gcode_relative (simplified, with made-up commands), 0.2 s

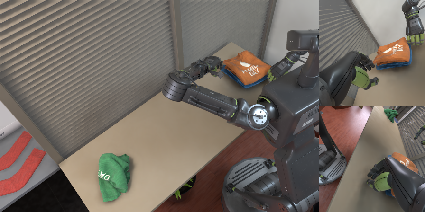R 292 -208 24, 5 1 -100, 3 100 1, 5, tips 15 37 124, 21 56 126, 4 57 125, -13 57 122, -28 60 109. L 443 79 164, 7 -34 -94, -48 81 -33, 31, tips 14 -24 124, 21 -69 125, 4 -70 125, -13 -70 122, -28 -72 109. Base. Camera -395 748 1290, 57 -22 -79, -49 -87 -12

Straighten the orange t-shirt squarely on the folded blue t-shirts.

T1 G91 G1 X6.8 Y-2.0 Z-1.0 A0.1 B0.1 C0.0 S5.5
T2 G91 G1 X0.0 Y0.0 Z0.0 A0.0 B0.0 C0.0 S30.6
